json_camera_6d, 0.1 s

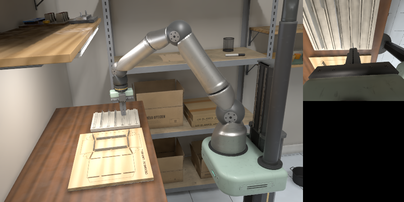R -141 59 1343, 5 93 36, 98 -11 16, 1. Base. Camera 1515, -5 -93 -36
{"arm": {"position": [-0.141, 0.059, 1.343], "rotation": [-0.189, -0.348, 0.918, 0.981, -0.115, 0.159], "gripper": 0.001}, "base": [0.000, 0.000, 0.000]}

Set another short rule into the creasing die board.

{"arm": {"position": [-0.132, 0.077, 1.296], "rotation": [-0.220, -0.344, 0.913, 0.974, -0.125, 0.188], "gripper": 0.000}, "base": [0.000, 0.000, 0.000]}
